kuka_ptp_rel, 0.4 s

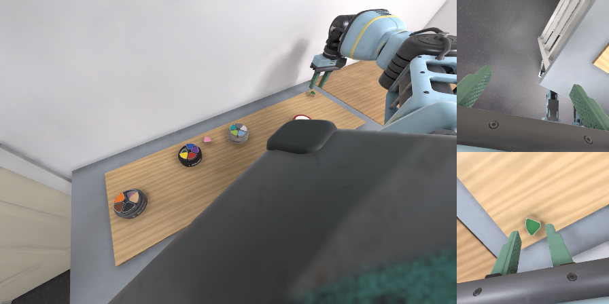R joints 135 86 -111 47 -85 86 -4, 346 -796 868, -1 0 -100, 57 82 -1, 35. L joints 6 114 39 132 115 -85 53, 360 318 998, -1 0 -100, 0 -100 0, 110. Torso joints 361. Base. Head -46 54. Camera 181 -52 1252, 41 -42 -81, -72 -70 0

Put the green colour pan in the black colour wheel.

R: PTP_REL {A1 -3.33, A2 -0.29, A3 -0.91, A4 -0.42, A5 3.23, A6 -3.71, A7 -0.46}
